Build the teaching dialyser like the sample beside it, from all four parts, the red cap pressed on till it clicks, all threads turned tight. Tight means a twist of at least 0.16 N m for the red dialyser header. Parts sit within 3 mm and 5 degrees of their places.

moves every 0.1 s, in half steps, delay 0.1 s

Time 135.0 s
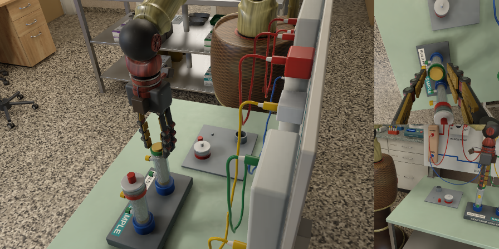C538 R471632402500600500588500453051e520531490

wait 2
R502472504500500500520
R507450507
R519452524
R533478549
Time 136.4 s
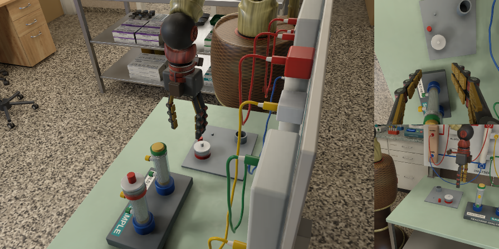C538 R491641429500600500588500453071e530512506

R539568552
R528562539
R516550522
R507534511
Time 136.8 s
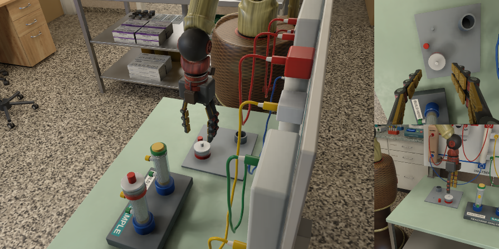C538 R498655439500600500588500453071e532513507

R502516504
hold
hold
hold
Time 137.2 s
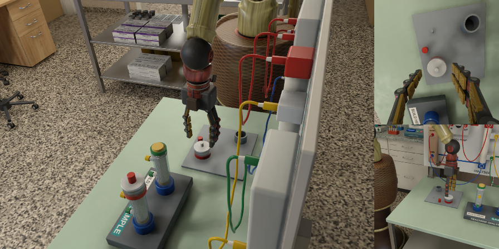C538 R499661441500600500588500453071e531515505

hold
R502516502
R502534502
R502546504
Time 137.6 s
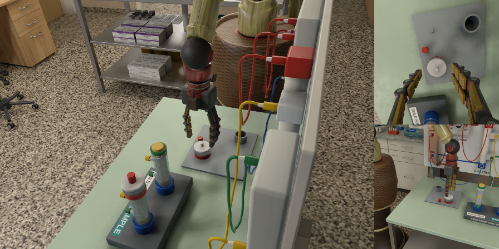C538 R499661441500600500588500453071e531515505

R502542502
R502532504
R502520504
R502508502
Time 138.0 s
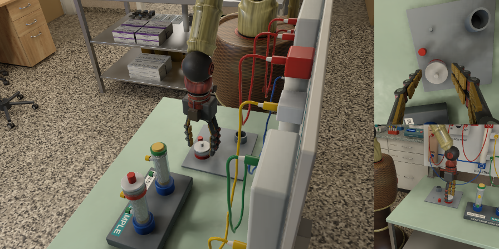C538 R499671441500600501588500453071e529521501

hold
hold
R500496502498500500476
hold
